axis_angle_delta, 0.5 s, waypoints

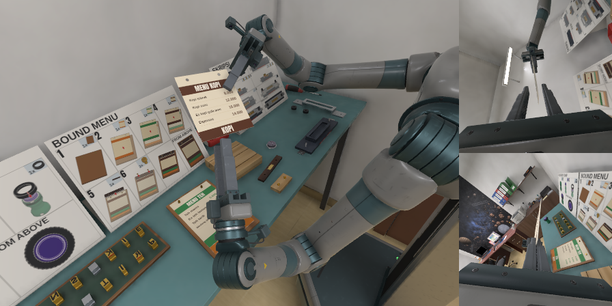R 522 300 1194, -25 91 -32, 61 -10 -78, 0. L 436 428 1112, 60 -60 54, 61 -9 -79, 35. Base. Camera 124 747 1454, 53 -57 -63, -77 -64 -5

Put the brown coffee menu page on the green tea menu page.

right position: 0.0 0.0 0.0; rotation: 0.61 -0.07 0.79 0.2
left position: 2.5 -2.3 2.1; rotation: -0.68 0.04 -0.73 0.7
